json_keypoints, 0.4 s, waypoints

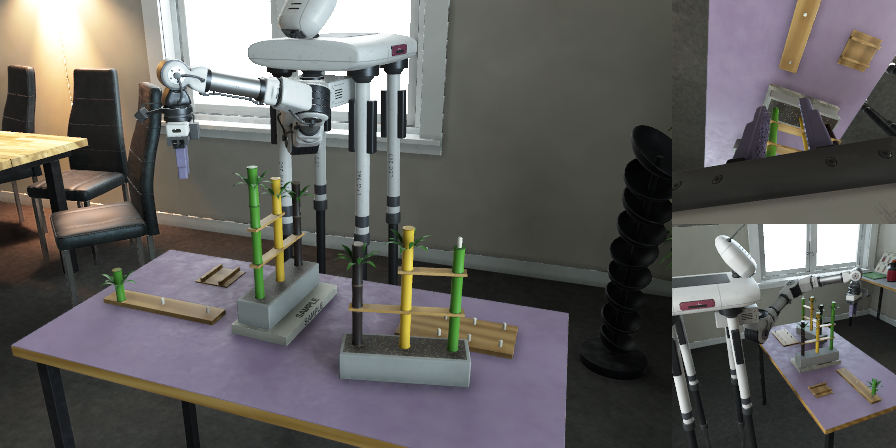R 801 2 403, 0 0 -100, -81 -59 0, 35. Base. Camera 1822 930 761, -83 -43 -35, -45 89 -1
{"arm": {"points": [800.6, 1.8, 522.5, 822.9, 18.0, 402.6, 778.5, -14.2, 402.5]}, "base": [0.0, 0.0, 0.000]}

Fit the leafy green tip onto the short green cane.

{"arm": {"points": [801.7, 2.7, 521.7, 823.8, 18.8, 401.7, 779.4, -13.4, 401.7]}, "base": [-51.2, -51.2, 0.000]}
